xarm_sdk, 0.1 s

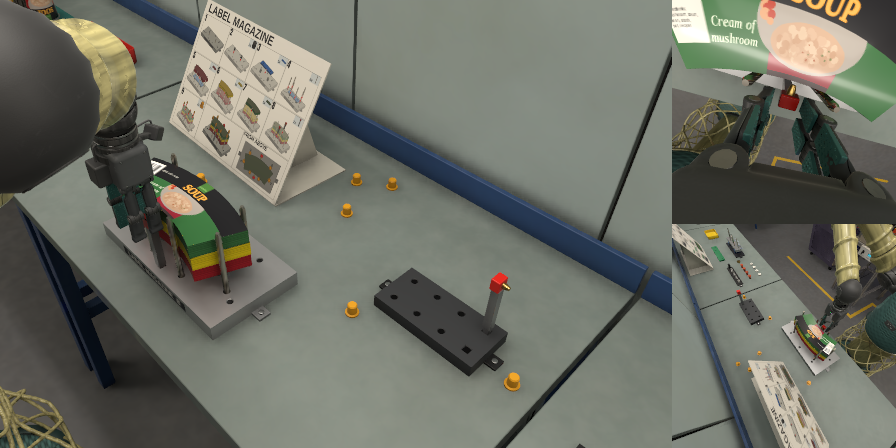R 492 -132 146, 0 -1 -100, 18 -98 1, 36. Base. Camera 341 -927 784, 42 63 -65, 83 -55 1
arm.set_servo_cartesian([492.4, -132.2, 146.5, 179.6, 0.3, 10.6])
arm.set_gripper_position(275)
base.move(0.0, 0.0, 0.0)

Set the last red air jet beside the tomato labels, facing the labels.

arm.set_servo_cartesian([494.2, -133.7, 168.3, 179.6, 0.3, 10.1])
